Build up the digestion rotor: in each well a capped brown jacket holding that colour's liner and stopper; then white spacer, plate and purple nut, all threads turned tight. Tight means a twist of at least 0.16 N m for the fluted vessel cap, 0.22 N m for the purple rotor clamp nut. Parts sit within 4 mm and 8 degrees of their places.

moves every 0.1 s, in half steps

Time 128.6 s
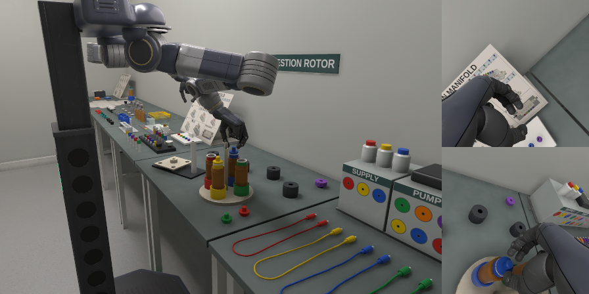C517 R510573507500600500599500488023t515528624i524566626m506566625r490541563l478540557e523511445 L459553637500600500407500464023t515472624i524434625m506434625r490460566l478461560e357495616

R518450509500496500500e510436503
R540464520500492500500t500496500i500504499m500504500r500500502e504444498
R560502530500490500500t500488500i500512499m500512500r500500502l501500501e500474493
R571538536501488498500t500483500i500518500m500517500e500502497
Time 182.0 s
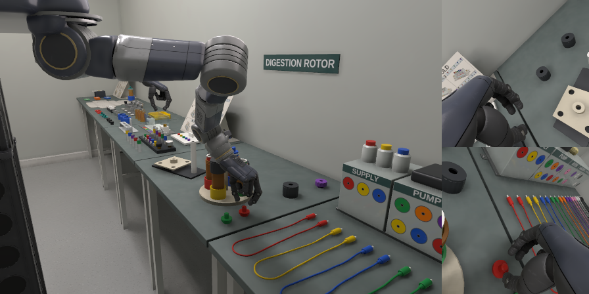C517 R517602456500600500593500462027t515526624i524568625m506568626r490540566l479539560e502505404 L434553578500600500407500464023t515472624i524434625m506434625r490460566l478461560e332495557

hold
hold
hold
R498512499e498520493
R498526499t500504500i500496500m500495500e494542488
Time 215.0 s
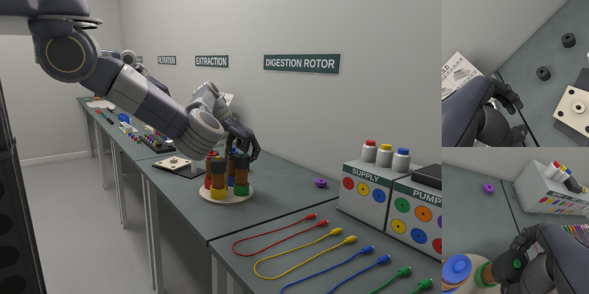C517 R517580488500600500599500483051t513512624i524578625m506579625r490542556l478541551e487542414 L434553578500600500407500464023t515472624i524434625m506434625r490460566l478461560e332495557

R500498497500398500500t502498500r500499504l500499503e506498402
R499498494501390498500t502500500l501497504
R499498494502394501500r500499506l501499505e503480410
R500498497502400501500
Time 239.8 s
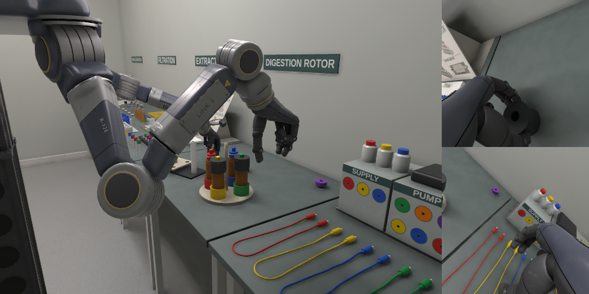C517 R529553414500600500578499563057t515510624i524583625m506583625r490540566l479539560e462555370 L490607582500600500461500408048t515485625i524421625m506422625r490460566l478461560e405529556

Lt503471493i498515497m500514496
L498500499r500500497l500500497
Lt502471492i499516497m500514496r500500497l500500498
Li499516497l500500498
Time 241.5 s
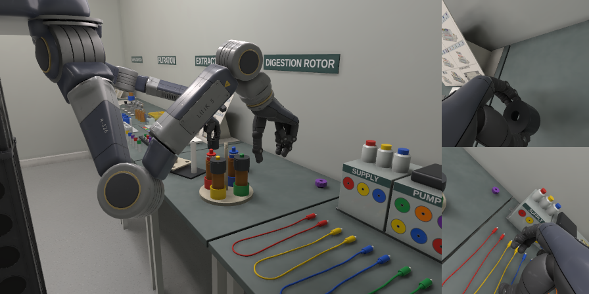C517 R529553414500600500578500563057t515510624i524583625m506583625r490540566l479539560e462555370 L491592581500600500462501408044t515482624i524423625m506424625r490458556l478458551e403520561

L498408456500488500500e511462506
L499420439500484500500e524466498
L500432424499480502500e536472489
L500442414499476502500e543476483
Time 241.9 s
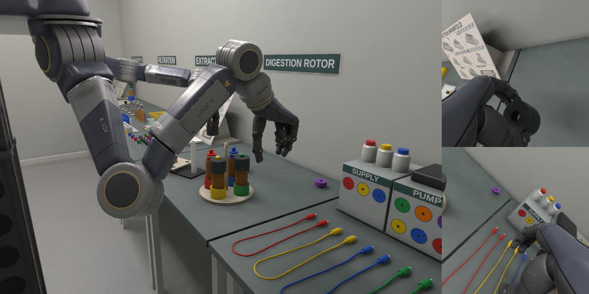C517 R529553414500600500578500563057t515510624i524583625m506583625r490540566l479539560e461555370 L490571568500600500473500404044t515482624i524423625m506424625r490458556l478458551e406512562

L500452407500474500500
L501462403500474500500
L500468400500472500500
L499474399500472500500e563496453
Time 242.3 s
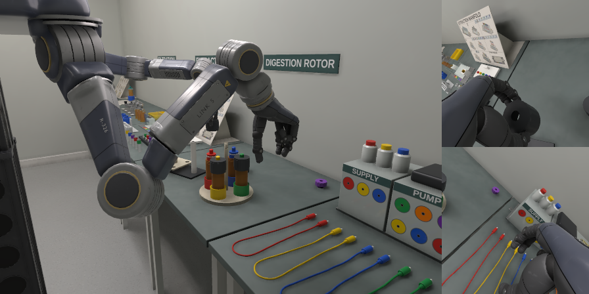C517 R529553414500600500578500563057t515510624i524583625m506583625r490540566l479539560e462555370 L491562548501600501493501400044t515482624i524423625m506424625r490458556l478458551e418511555

L499480399500472500500e564482448
L499482399500472500500e566464442
L497486398499472502500e561458439
L497492398499472502500e562454429
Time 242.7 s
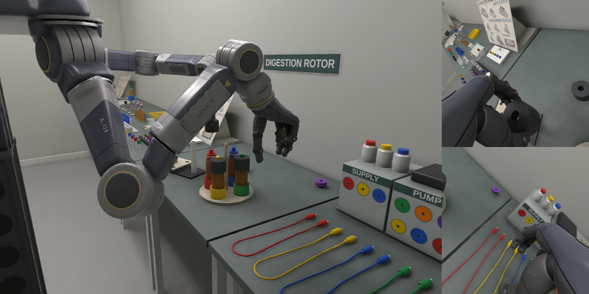C517 R529553414500600500578500563057t515510624i524583625m506583625r490540566l479539560e462555370 L491559525500600501514501401044t515482624i524423625m506424625r490458556l478458551e432504543

L499502399500472500500e555460424
L499514402500472500500e550472420
L497526418498476499500e540484427
Re500498500 L497532445498484499500e525492444
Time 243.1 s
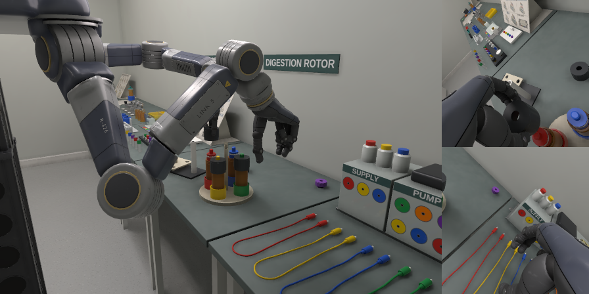C517 R529553414500600501578499563057t515510624i524583625m506583625r490540566l479539560e461555370 L492562504500600501534501406044t515482624i524423625m506424625r490458556l478458551e443498526

L497526470500490500500e514500465
L497512490e505502484
L496502499
hold
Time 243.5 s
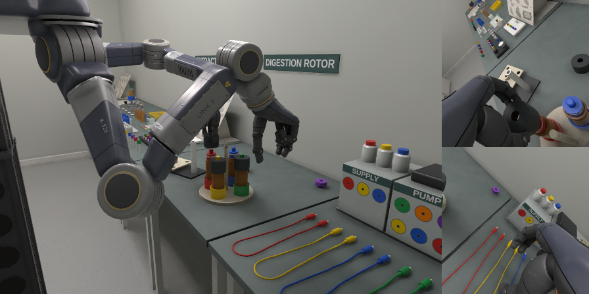C517 R529553414500600500578500563057t515510624i524583625m506583625r490540566l479539560e462555370 L491565500500600501538501407044t515482624i524423625m506424625r490458556l478458551e444497522

hold
hold
L497506500498500499500
L498516503
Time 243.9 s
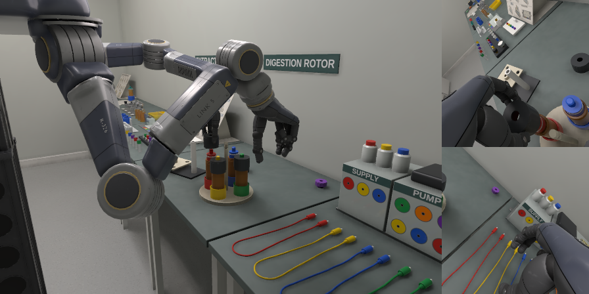C517 R529553414500600501578499563057t515510624i524583625m506583625r490540566l479539560e462555370 L491566500500600501538501407044t515482624i524423625m506424625r490458556l478458551e444498522

L498526503
L496532502t504472493m499514497r500499499
L497534500
L497532500
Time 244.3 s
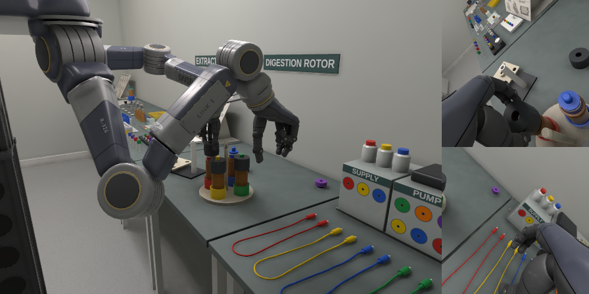C517 R529553414500600501578499563057t515510624i524583625m506583625r490540566l479539560e462555370 L492574500500600501538501408044t516483624i524423625m506424625r490457556l478458551e444502522

L497530500
L497526500e499510494
L497522500t501471492e499506494
L497516500
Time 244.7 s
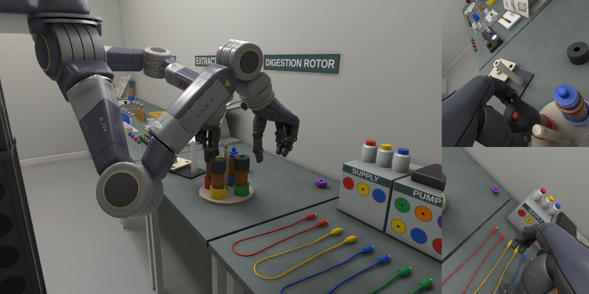C517 R529553414500600500578499563057t515510624i524583625m506583625r490540566l479539560e461555370 L492579500500600501538500407044t516483624i524423625m506424625r490457556l478458551e445504521

L497510500
hold
L497506500
hold
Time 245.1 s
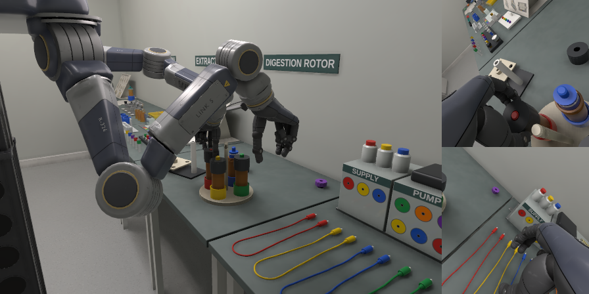C517 R529553414500600501578499563057t515510624i524583625m506583625r490540566l479539560e461555370 L492579500501600501538501408044t516482624i524423625m506424625r490457556l478458551e445505520

Lt501475494i498514498m500512497
L497510500497502500500t500480496i499511498m501509498
L499512502497508500500t500484498i499509499m501507499
L499512502497546500500t500487498i499508499m501506499
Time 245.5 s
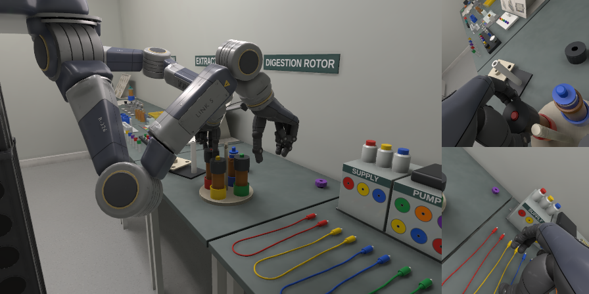C517 R529553414500600501578499563057t515510624i524583625m506583625r490540566l479539560e461555370 L492579501501600500532500405045t514483624i524423625m506424625r490457556l478458551e444505521

L499512502499586502500t500487498e485476544
L497512500499606502500t501486498m500506499e477464557
L497512500499610502500t502480496i499510498m500509498e469466564
L497512500499610502500t503476495i499512498m500510498e461466568
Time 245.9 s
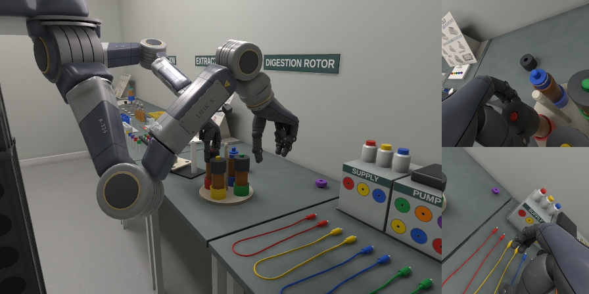C517 R529553414500600501578499563057t515510624i524583625m506583625r490540566l479539560e462555370 L492580501500600500457500410044t513484624i523424625m506424625r490457556l478458551e439498532

Re500498500 L496512499500610500500t503474495i499512498m500511498e455464566
L496510499500610500500t504473494i499512498e449464564
L496510499499608502500e443468562
L494512501499608502500t504474495e443468555
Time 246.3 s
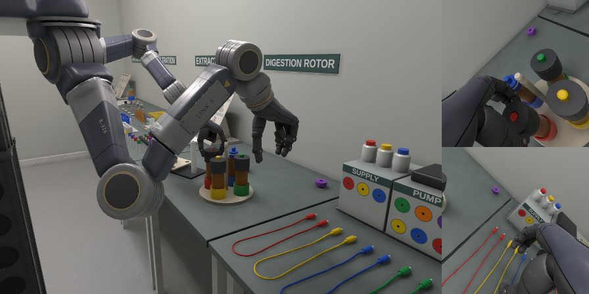C517 R529553414500600501578499563057t515510624i524583625m506583625r490540566l479539560e462556369 L492580501500600500405500469044t514484624i524424625m506424625r490457556l478458551e429489546

L494510501499602502500t503480497i499509499m500508498e457468537
L494504501500566500500t501493500i500503500m500503500e477476517
L496498502t499501500i500499500m500499500
L496498499t499502500i500498500m500498500
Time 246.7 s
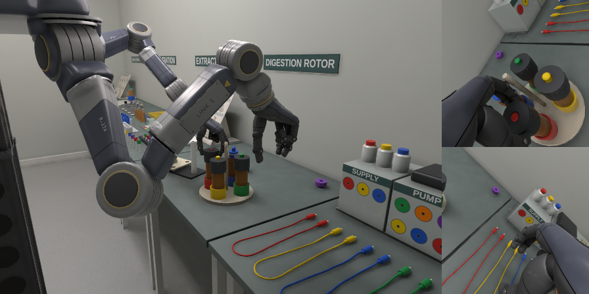C517 R529553414500600500578500563057t515510624i524583625m506583625r490540566l479539560e461555370 L492579501499600500400499507047t514486624i524423625m506424625r490457556l478458551e423483551

L496498499500494500500t499502500i500497500m500496500
L496498499500456500500t499503500i500496500m500496500e513520492
L497498500500416500500t500503500i500496500m500495500r500502504l500502504
L498498499500398500500t501502500r500501503l500501503e552538454
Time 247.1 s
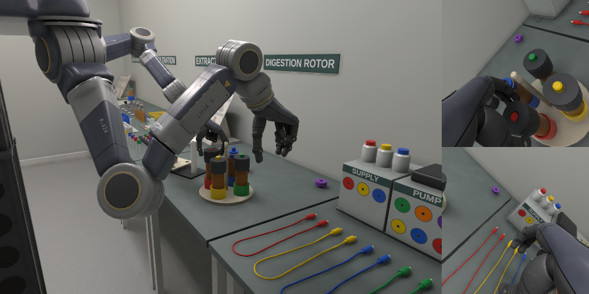C517 R529553414500600500578500562057t515510624i524583625m506583625r490540566l479539560e462555369 L492579501499600500403499475054t514489624i524419625m506419625r490458556l478459551e426487549

L500498500501392498500r500502506l501502506
L498500499501392498500r500501504l500500503e558536433
L496500499500392500500l500500503
L497498500502392501500r500500502l500500502e545540431
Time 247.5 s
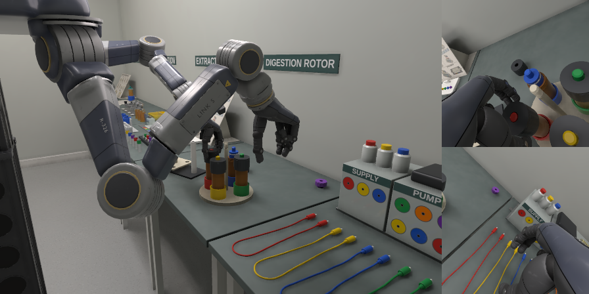C517 R529553414500600501578499563057t515510624i524583625m506583625r490540566l479539560e462555370 L492579501500600499460499408057t515489624i524418625m506417625r490460562l478460557e437495536

L496498502502392501500r500500502
L497498500502394501500r500500502e531534433
L496500499500394500500t500496500i500504500m500504500r500500503l501501502
L496500499500394500500t500495500i500505500m500505500r500500502
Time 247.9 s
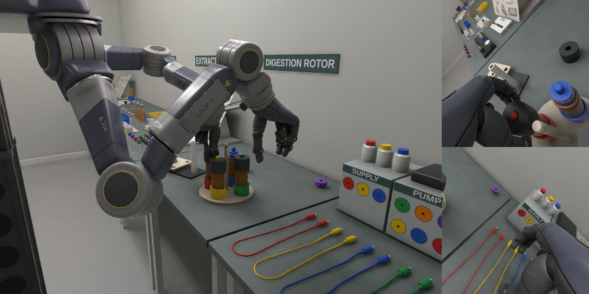C517 R529553414500600500578499563057t515510624i524583625m506583625r490540566l479539560e461555370 L492579500500600499539499408053t515488624i524420625m506419625r490460566l479461559e444503522

L496500502500402500500t500495500i500505500
L496498502500440500500t500496500i500504500m500504500
L497500500500480500500t500501500i500500501m500501500
L497506500t502485498i499506500m500506499r500500499l500499499
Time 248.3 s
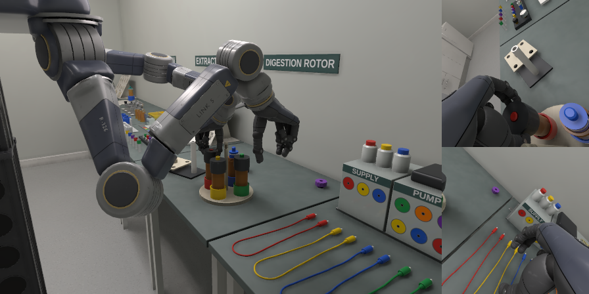C517 R529553414500600500578500563057t515510624i524583625m506583625r490540566l479539560e461555370 L492580500500600499570500428048t514485624i524422626m506422625r490460566l479461560e446509516

L497512500501508498500t503470493i498514498m500513497r500500497l500500497
L499510502501544498500t504460487i498521495m499519494l501500497e500486513
L499508502500586500500t503465490i498519496m500517495r500500497l501500497e493470535
L498508503499604502500t503468491i498520496r500500497l501499497e485470549
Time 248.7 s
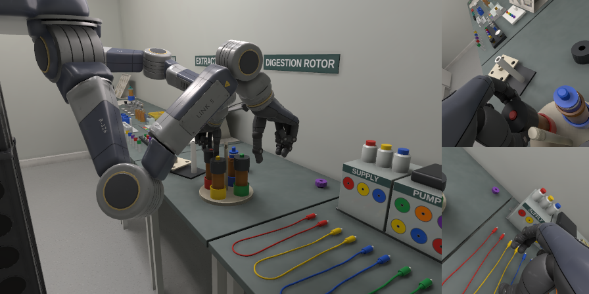C517 R529553414500600501578499563057t515510624i524583625m506583625r490540566l479539560e462555370 L492580500500600500535500406043t515482624i524423625m506423624r490460562l479461556e445505519

Re502498501 L498508503499608502500t502472493i498516497m500515497r500500497e481466556
L499508502498610499500t502477495i499513498m500512498r500500497l500500498e477462560
L497508500500610500500t501481496i499511498m500509498r500500497l500500498e468464566
L497508500500610500500t501485498i499509499m501508499l500500498e461466568
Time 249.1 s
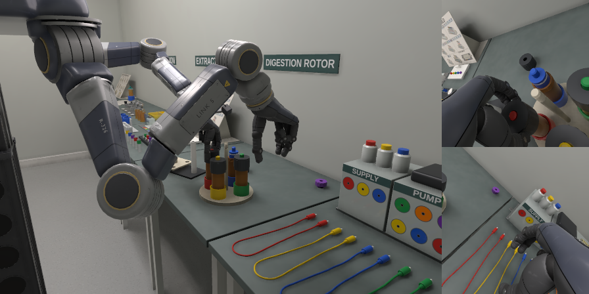C517 R529553414500600501578499563057t515510624i524583625m506583625r490540566l479539560e462555370 L492580501500600500457500410044t515483624i524424625m506423625r491460559l479460553e440497532

Re500498500 L497508500500610500500t500488498i499507499m501506499r500499498l500499498e455464566
L496508502500610500500e449464564
L494508501500610503500t501485498i499508499m500506499r499499499e444466561
L494508501499610502500t502479496i499510498m500508498r499499499l500499499e443466555
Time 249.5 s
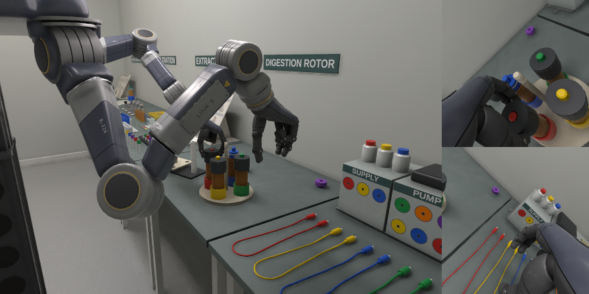C517 R529553414500600501578499563057t515510624i524583625m506583625r490540566l479539560e462555369 L492580501499600500409499460045t514484624i524424625m506424625r490459557l479459552e429489545

L494506501500602500500t502482498i499508499m500507499e455466539
L494500501500564497500t500494500i500503500m500502500r501500500
L496494502498524499500t500501500i500499500m500499500l500501501
L497494500500506500500t499502500i500498500m500498500
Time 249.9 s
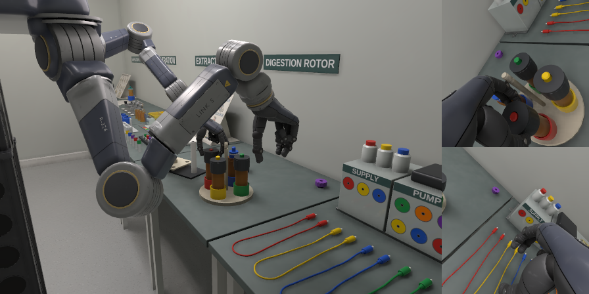C517 R529553414500600500578500563057t515510624i524583625m506583625r490540566l479539560e461555370 L492580501499600500400499507048t515486624i524423625m506423625r491459557l478459552e423483550

L497496500500496500500t500503500i500496500m500496500
L496498499500458500500t500504500i500496500m500496500e513520492
L496498499500416500500i500495500m500496500r499501504l500500502e535536474
L497498498501396498500t500501500l500501503
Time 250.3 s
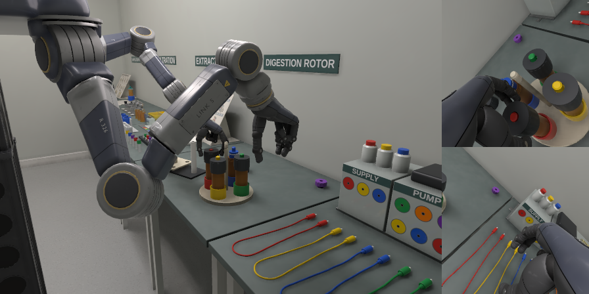C517 R529553414500600500578499563057t515510624i524583625m506583625r490540566l479539560e462555369 L492580501499600499406499466056t514490624i524418625m506418625r490460559l478460553e426486548

L498498499501392498500r499499505e558540443
L497500500501392498500m500499500r500500505l501502503e558536433
L497500500502392501500t501500500l501501503e554532425
L496500499502392501500r500501503
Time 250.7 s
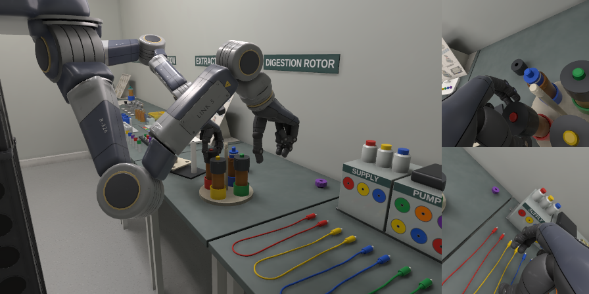C517 R529553414500600501578500563057t515510624i524583625m506583625r490540566l479539560e461555370 L492580501500600499460499409057t515489624i524417625m506417625r490460565l479462557e438494535

L496498499502392501500l500500502
L497498500500394500500e530542437
L497500500500394500500t500496500i500504500m500504500l500499502
L497498500500394500500t500495500i500505500m500505500e519536442
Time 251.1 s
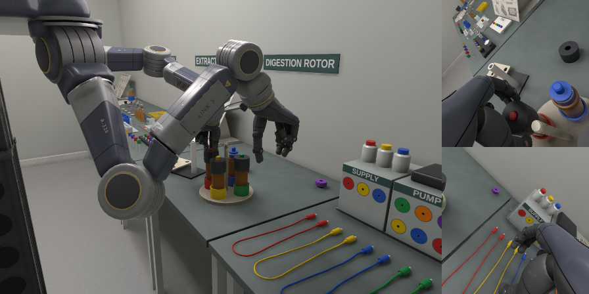C517 R529553414500600500578499563057t515510624i524583625m506583625r490540566l479539560e462555369 L492580500500600499539499408053t515488624i524419625m506419625r490460566l478461559e444504522

L494500501500402500500t500495500i500505500
L496500502500440500500t500496500i500505500m500505500
L496500502500478500500t500496500m500500501
Lt501493499i499504499m500503499l500500499
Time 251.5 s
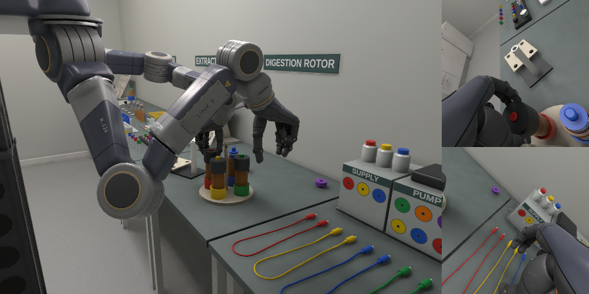C517 R529553414500600500578499563057t515510624i524583625m506583625r490540566l479539560e461555370 L492580501500600499570500429047t515485625i524423626m506422626r490460566l478461560e446508516

Lt502477495i498510498m500510497r500499498l500500498
Lt504464489i498518496m500517494r500500497l501500497
Lr500500497
Lt503467490i498519496m500518495r500500497l501499497
